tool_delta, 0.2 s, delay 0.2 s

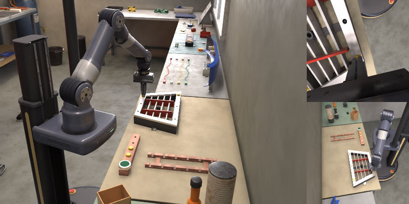R -44 720 1632, 0 100 0, -99 0 15, 2. Camera 1579, 1 43 90, 100 -2 0

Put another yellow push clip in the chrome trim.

R516498481500500500537
